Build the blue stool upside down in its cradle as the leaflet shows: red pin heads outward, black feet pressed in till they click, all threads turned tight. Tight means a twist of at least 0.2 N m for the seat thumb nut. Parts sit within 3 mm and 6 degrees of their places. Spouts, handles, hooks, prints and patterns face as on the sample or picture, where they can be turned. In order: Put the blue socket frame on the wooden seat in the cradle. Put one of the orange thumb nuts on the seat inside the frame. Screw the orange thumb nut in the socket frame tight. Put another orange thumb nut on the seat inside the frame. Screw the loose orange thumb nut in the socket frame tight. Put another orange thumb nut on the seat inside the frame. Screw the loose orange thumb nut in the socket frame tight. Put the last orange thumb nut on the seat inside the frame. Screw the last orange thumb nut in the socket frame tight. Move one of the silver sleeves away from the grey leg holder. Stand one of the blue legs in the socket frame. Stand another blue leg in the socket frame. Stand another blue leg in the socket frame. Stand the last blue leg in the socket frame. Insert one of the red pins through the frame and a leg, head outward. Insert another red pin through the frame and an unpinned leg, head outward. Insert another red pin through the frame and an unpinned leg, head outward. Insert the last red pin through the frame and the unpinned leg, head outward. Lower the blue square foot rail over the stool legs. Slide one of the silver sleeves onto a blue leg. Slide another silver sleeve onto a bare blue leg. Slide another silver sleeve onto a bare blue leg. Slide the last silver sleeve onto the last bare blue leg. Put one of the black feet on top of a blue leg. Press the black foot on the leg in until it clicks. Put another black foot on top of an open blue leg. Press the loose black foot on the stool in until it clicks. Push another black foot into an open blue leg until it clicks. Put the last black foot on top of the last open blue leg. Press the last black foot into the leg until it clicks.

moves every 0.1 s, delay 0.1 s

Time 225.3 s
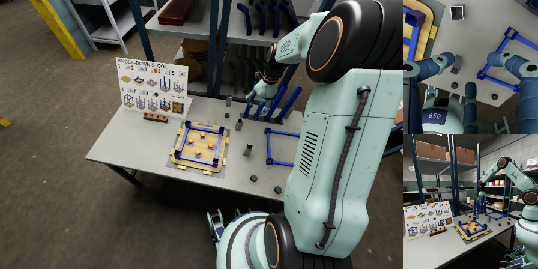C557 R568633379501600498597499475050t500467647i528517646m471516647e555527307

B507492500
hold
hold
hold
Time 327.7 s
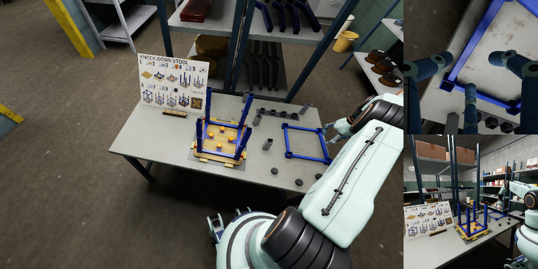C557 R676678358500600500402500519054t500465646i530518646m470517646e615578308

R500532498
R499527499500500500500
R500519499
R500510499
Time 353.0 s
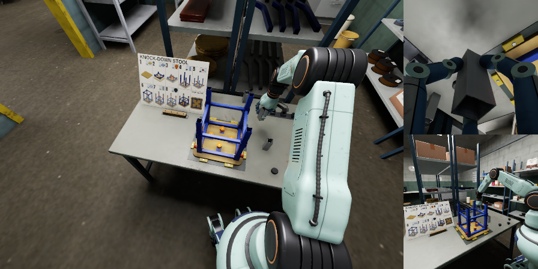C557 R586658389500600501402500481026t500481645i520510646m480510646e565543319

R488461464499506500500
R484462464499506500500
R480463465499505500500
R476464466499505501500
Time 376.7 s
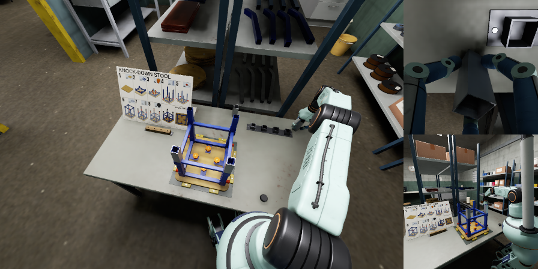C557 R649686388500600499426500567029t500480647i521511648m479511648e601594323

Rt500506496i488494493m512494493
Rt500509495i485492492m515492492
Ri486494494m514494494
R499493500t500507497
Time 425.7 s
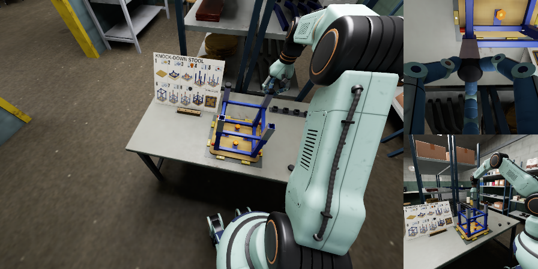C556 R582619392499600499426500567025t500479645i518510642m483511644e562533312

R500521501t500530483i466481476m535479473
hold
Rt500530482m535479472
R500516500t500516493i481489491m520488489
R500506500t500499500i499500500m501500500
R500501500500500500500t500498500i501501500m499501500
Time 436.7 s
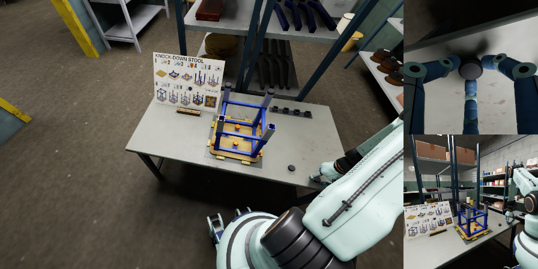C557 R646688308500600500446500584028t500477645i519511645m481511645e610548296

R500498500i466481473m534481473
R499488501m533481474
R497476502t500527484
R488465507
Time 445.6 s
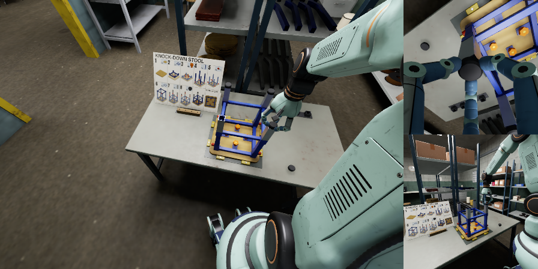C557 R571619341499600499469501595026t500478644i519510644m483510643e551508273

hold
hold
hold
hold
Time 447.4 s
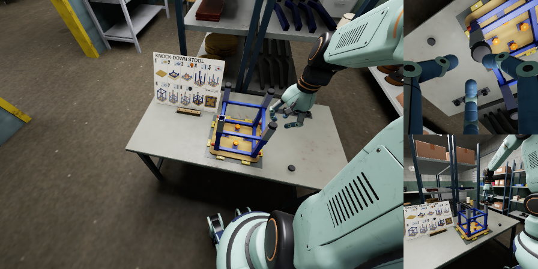C557 R580608338499600500469500595040t500472645i525513645m476514645e551507267

R540531486i502502501m497501501
R533540489t500498501i502501501
R526548491
R521550493
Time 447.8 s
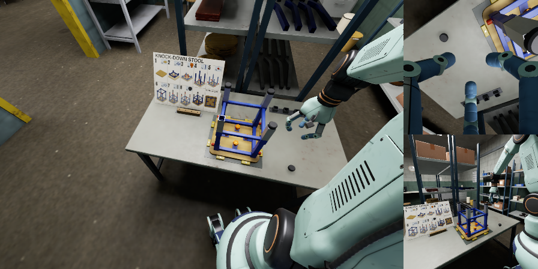C557 R596622332498600499469500595047t500468647i527516646m473516646e558510276

R519551493501501499500
R519551493
R519550492
R519551492500500499500
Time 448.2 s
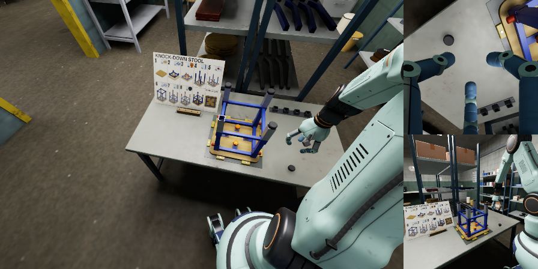C557 R604644329499600500470500595048t500468647i528516647m473516646e570517288

R520551492
R521550492
R520547492501500499500
R519543492
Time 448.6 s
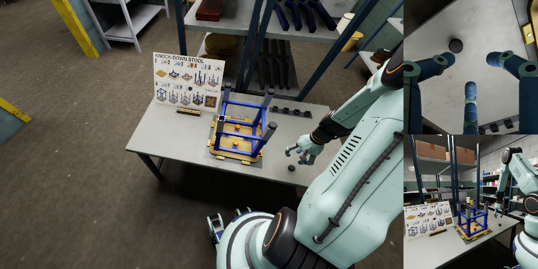C557 R613666326499600499469500595048t500468647i528516647m473516646e583530299

R515534493
R511524495
R505511498
hold
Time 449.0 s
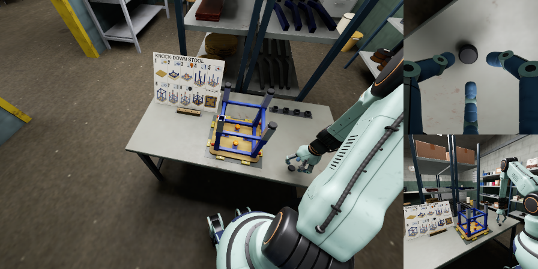C557 R619680323499600500469500595048t500468647i528516647m473516646e591538304

R500500500
R500500500
R500502500
R499509499500501499500
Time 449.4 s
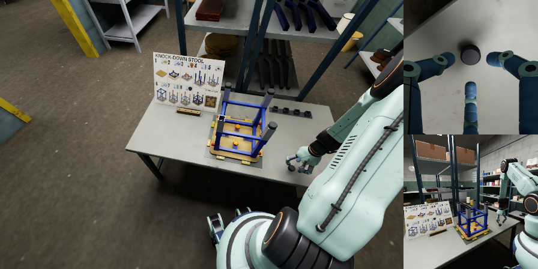C557 R619680323500600500469500595048t500468647i528516647m473516646e591538304

R498517498
R498520498
R500518499
R500511500
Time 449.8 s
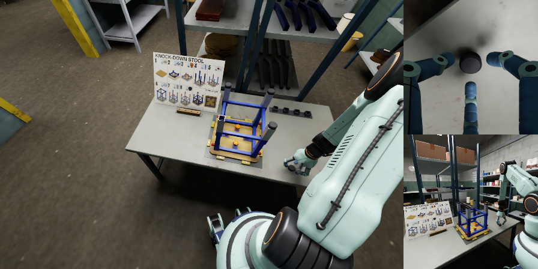C557 R619687323500600500470500595048t500468647i528516647m473516646e593544307

R500503500
hold
hold
Rt500511500i490494500m509495500
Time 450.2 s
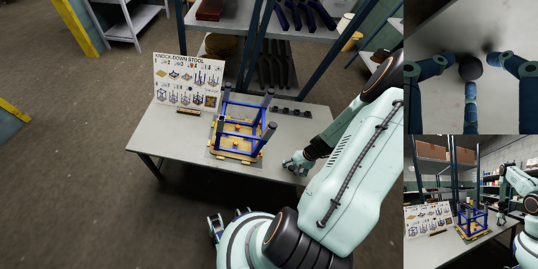C557 R619689323500600500470500595048t500468647i528516647m473516646e594544308

Rt500509498i489494497m510494497
Rt500504500i497498500m503499500
Rt500504500i496498500m503498501
Rt500510497i488493495m511494496
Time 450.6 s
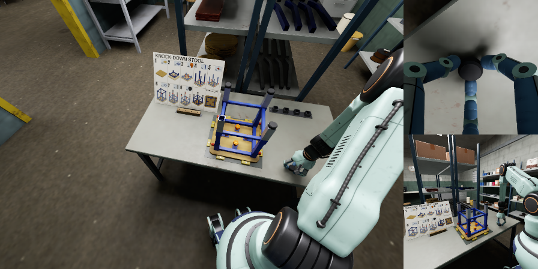C557 R619689323500600500470500595033t500475646i521512646m479512646e594544307

Rt500523489i472484483m527484484
Rt500529482i465479472m535480472
Rt500525486i470482478m531483478
R499494500t500523488i473483481m529484481
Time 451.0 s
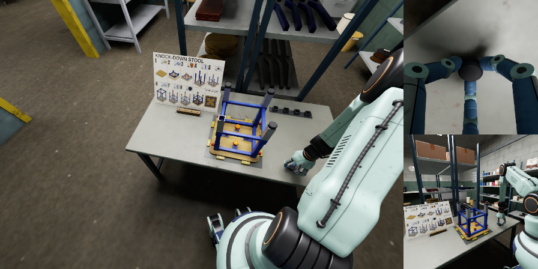C557 R619689323500600500470500595026t500479645i517511645m481510645e594544307

R499483500t500522489i473483482m528485482
R493472499t500521489i474483482
R483463498i474484483m527485483
R475458496i475484483m527486483
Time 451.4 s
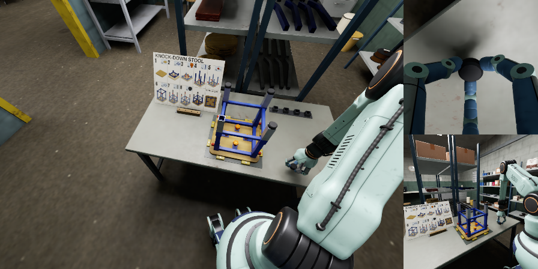C557 R616680322501600500470500595026t500479645i518511645m481510645e587535303

R470458496t500520489
R467459496
R466459496
R466461496
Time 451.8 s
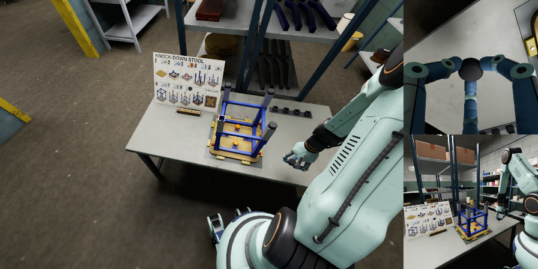C557 R603662321501600501470500595026t500479645i518511645m481511645e572520292

R465461497499499501500
R464461498t500522489i474483482m528485482
R464462499
R464462499
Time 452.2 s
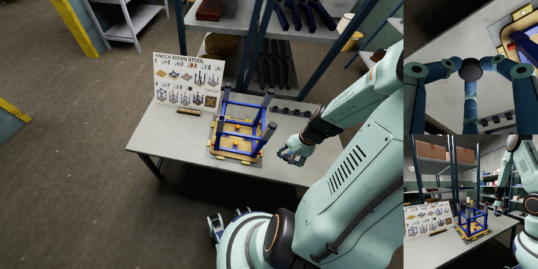C557 R588644319501600500470500595026t500479645i518511645m481511645e557510276

R464462501
R463463502
R462463504
R462464506t500521489i475483483m527486483
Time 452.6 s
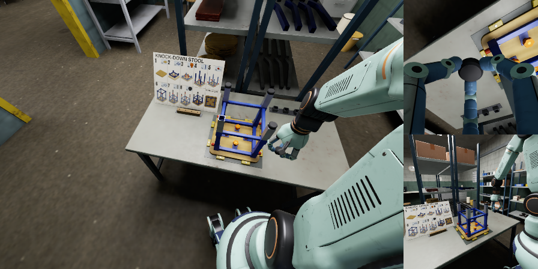C557 R572628319501600500470500595026t500479645i518511645m481511645e547505259

R461466509
R460470514
R458473519
R457479524
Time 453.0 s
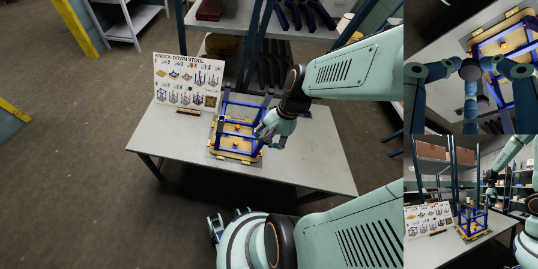C557 R555614324501600500470500595026t500479645i518510645m481511645e547504252

R456486528
R457493532
R459499535500499501500
R461504536
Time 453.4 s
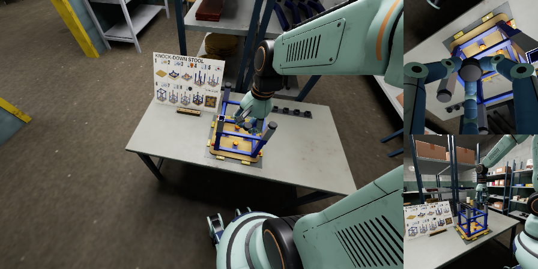C557 R537608336501600500470501595026t500479645i518510645m481511645e546506262

R463507536
R469508531
R478508523
R487506514
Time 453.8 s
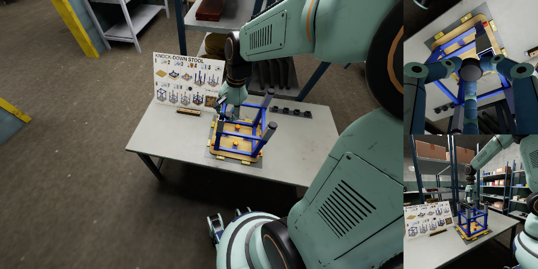C557 R523611349501600500469501595026t500479645i518510645m481511645e542510276

R495502506
hold
hold
hold
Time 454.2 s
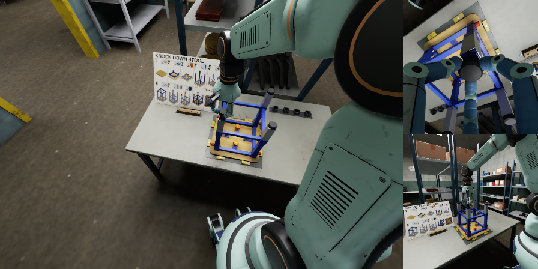C557 R521612352501600500469500595026t500479645i518510645m481511645e541510277

R499506501499500501500
R498511501
R499512501499500501500
R500509500
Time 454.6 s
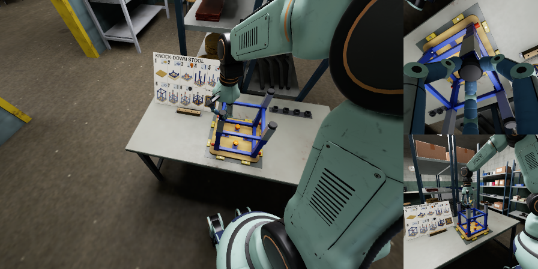C557 R520615352500600499469501595026t500479645i518510645m481511645e541511280

R500505499
hold
hold
R500500500
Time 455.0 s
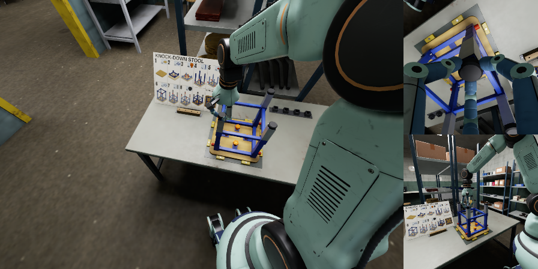C557 R520617352499600499469501595026t500479645i518510645m481511645e540512280

R500501500t500525486i470481478m532484478
R500505500t500529482i466478472m536481472
R500510500t500530482i465478471m537480471
R500512500
R500512499m536481472
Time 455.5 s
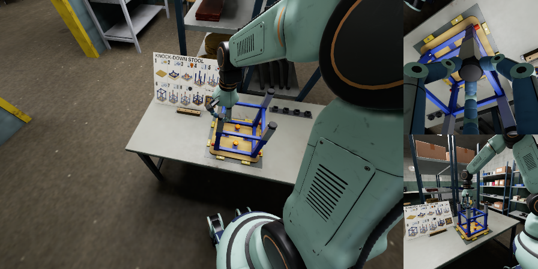C557 R520619353499600499469501595026t500479645i518510645m482510644e540512281

R500512499i463480470m535480473
hold
hold
R499514499
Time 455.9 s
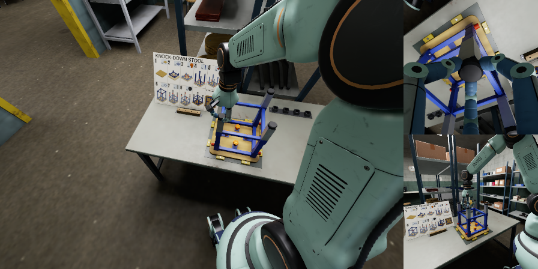C557 R520619353499600500469500595025t500479645i518510645m482510643e540512282

R499515500
R500515499
R500515499
hold
hold
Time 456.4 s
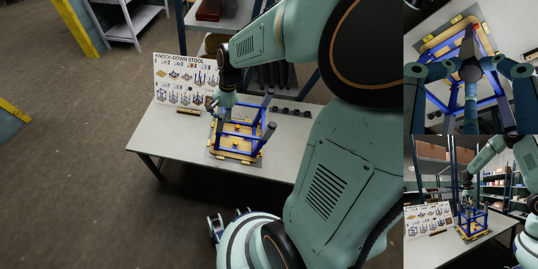C556 R520619353499600500469500595025t500479645i518510645m482510643e540512282

R500517500
R499518500
R499518499t500530482i464479471m534480476
hold
R500518500
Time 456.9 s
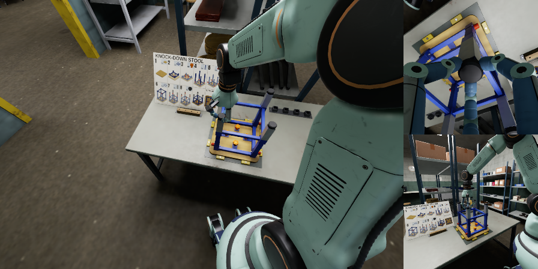C556 R520619353499600500469500595025t500479645i518510644m482510642e540512282

hold
R500517499t500523488i471484481m527485484
R500509500499500500500t500508496i489494495m510494496
R499502501500500500500t500499500i500500501m500500501
R499501501t500497500i502501500m498501500
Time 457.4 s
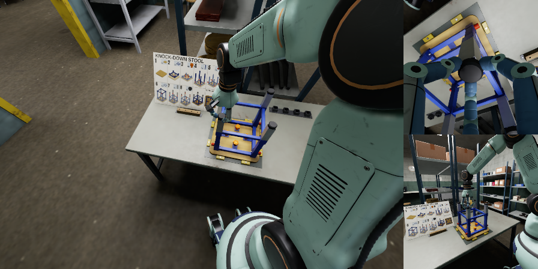C557 R520619353500600500469500595028t500478645i519511645m481511643e540512281

Rt500496500i504502500m497502500
Rt500493501i507504501m494504502
R500499500t500492501i508505501m492506503
R500491500t500495501i505503501m495503502
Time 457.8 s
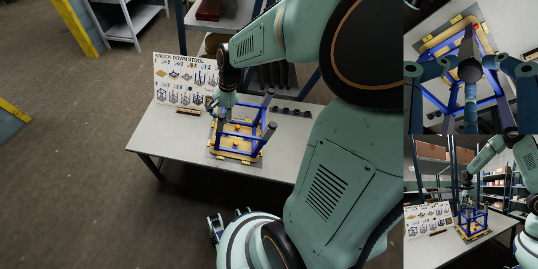C557 R520619352499600500469500595042t500471646i525514646m475514645e540512281

R501484500t500498501m498501502
R501482500m500500501
R500484500
R500491500
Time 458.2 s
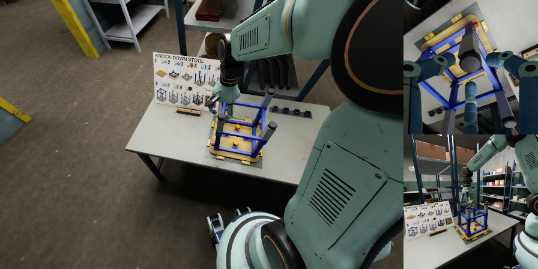C557 R520612352499600500469500595047t500469647i527515646m473516647e541511278

R500497500
hold
hold
Rt500505500i497498501m504498500
hold
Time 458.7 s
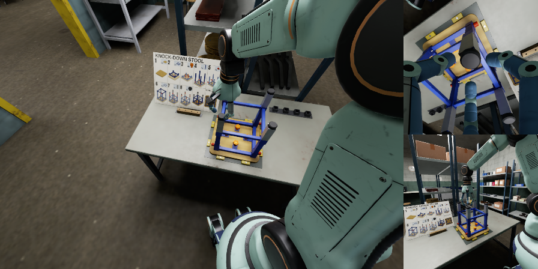C557 R520611352499600500469500595045t500470647i527515646m473515647e541510277

Rt500505500i496498500m504497500
Rt500505500i495498500m504497500
Rt500505500i495497500m504497500
Rt500505500i496498500m504498500
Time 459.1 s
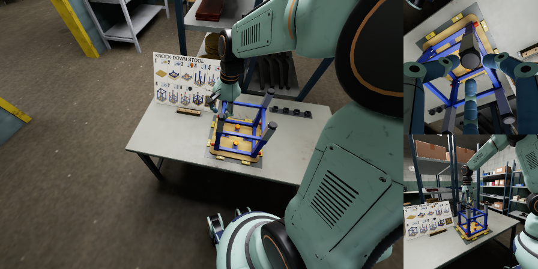C557 R520611352499600500469500595033t500477647i522513647m478512647e541510277

Rt500505500i495497500m504498500
Rt500505500i495497500m504498500
Rt500505500i495497500m504498500
Rt500505500i495497500m504498500
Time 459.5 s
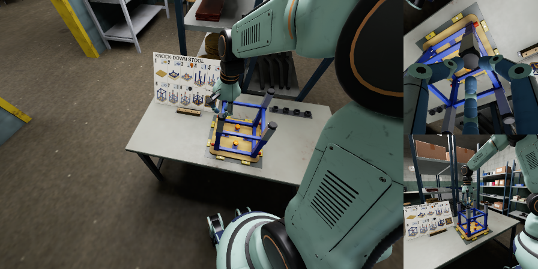C557 R520611352499600500469500595021t500483647i516509647m483510647e541510277

Rt500505500i495497500m504498500
Rt500505500i495497500m504497500
Rt500505500i495497500m505497500
Rt500505500i495497500m505497500
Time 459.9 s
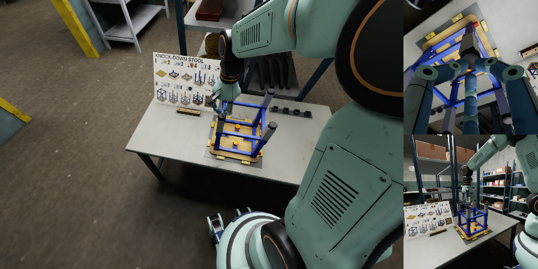C557 R520611352499600500469500595009t500489647i511506647m487507647e541510277

Rt500505500i495497500m505497500
Rt500505500i495497500m505497500
Rt500504500i495497499m505497500
Rt500502499i497498498
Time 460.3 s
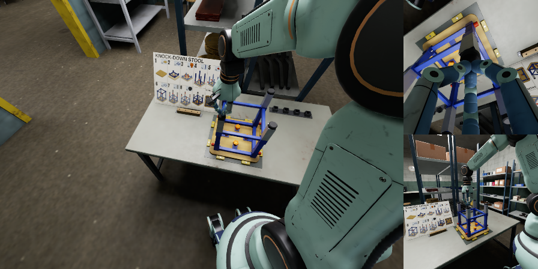C557 R520611352499600500469500595000t500493648i507504648m492504648e541510277

Rt500506498i493495496m506497497
Rt500506497i492495496m506497496
R500501500m506497496
R500504500
R500508500
R500510500
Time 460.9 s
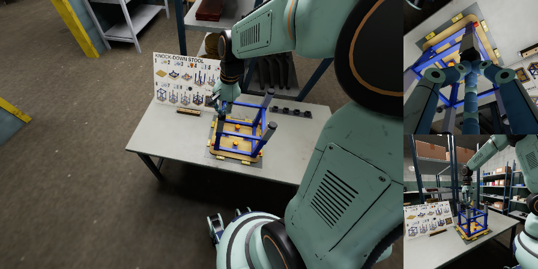C557 R520612352499600500469500595000t500494647i506504648m493504647e541511278

R500510500
R500507500t500505497i494496496
Rt500517490i480488485m520489486
Rt500528480i467480469m533481470
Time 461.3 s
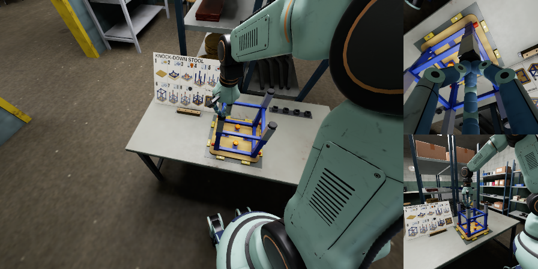C557 R520614353499600500469499595000t500494647i505504647m493504647e541511279

Rt500534474i461477458m538478460
Rt500533474
R501507500
R501509500
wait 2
R501511500
R501512500
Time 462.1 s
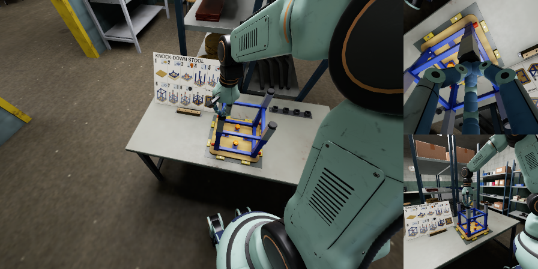C557 R520614353499600501469499595000t500496646i504504646m494503646e541511279

hold
hold
R501502500t500527479i466479466m533481467
R500492500t500505493i488492487m512493488
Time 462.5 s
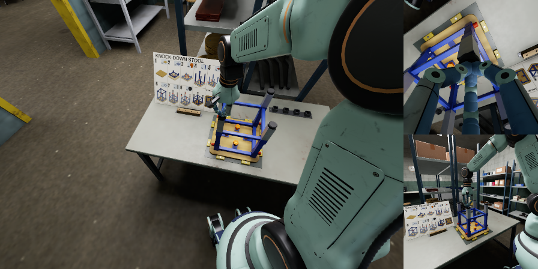C557 R520614353499600500469500595000t500495646i504504646m494503646e541511279

R500477500t500482499i517509499m484509499
R500464500t500470501i528515501m473516501
R500461500i527515503
R500464501t500482502
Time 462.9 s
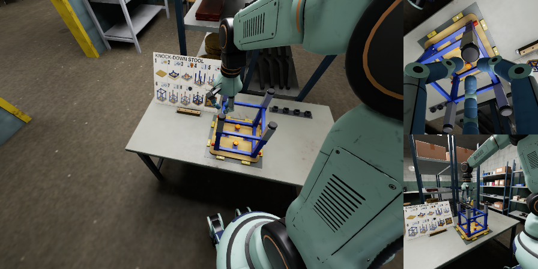C557 R520601353499600500469500595044t500469647i526515647m474515646e542509274

R500472501t500493500
R500481500
R500490500
hold
